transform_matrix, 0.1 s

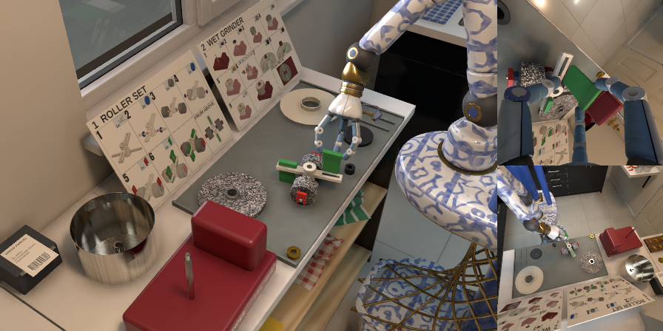R 356 223 1018, -9 58 -81, -17 79 59, 59, tips 0 -42 147, 31 17 147, -31 17 148. Base. Camera -32 1269 1961, 39 -63 -67, -84 -54 1
matrix: -0.982 -0.166 -0.089 0.356 -0.186 0.791 0.583 0.223 -0.026 0.589 -0.808 1.018; gripper: 0.059; thumb: 0.000 -0.042 0.147; index: 0.031 0.017 0.147; middle: -0.031 0.017 0.148
base: 0.000 0.000 0.000

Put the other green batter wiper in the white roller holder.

matrix: -0.975 -0.192 -0.111 0.356 -0.221 0.810 0.543 0.222 -0.014 0.554 -0.832 1.016; gripper: 0.044; index: 0.009 0.014 0.141; middle: -0.011 0.014 0.142
